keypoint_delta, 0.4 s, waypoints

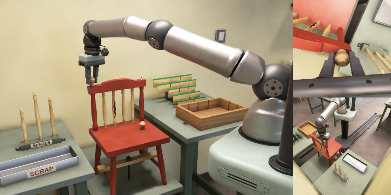R -245 301 1188, -9 100 3, -62 -3 -79, 29. Base. Camera 585, 0 30 95, 100 1 0

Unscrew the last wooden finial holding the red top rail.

R499499498464496506543504500 B500500500
